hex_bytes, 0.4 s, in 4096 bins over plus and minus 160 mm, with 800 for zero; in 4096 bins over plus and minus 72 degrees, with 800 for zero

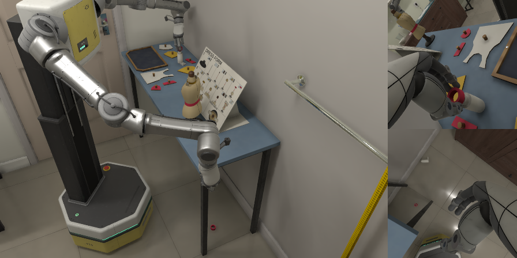R 36 986 906, -25 67 70, 32 74 -60, 59, tips 13 14 134, 26 88 136, 7 89 135, -11 43 71. L -109 999 2034, 13 99 -4, 6 3 100, 27, tips 15 -26 134, 27 -68 136, 6 -72 134, -11 -47 60. Base. Camera 1916, -1 64 77, 100 1 0

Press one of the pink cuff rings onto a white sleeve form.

8008008008008008006F480080080080080080080080080080080080081D80B8B87FC80F800E398207457A67E985D7D68038627D8800800800800800800
